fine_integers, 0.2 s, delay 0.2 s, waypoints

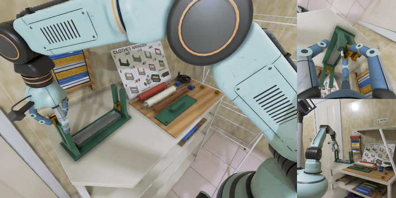R 532 360 191, 14 2 -99, 98 13 14, 50, tips 0 -56 146, 20 7 146, -21 8 146. Base. Camera 102 371 524, 57 -56 -60, -68 -73 3
53193,35987,19102,20060,22880,1646,5031,0,-5587,14641,2029,699,14577,-2071,778,14600,0,0,0

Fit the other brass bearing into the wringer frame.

52853,35620,16602,19342,22051,3272,3536,0,-5510,14640,725,573,14121,-766,484,14081,1,-5,0
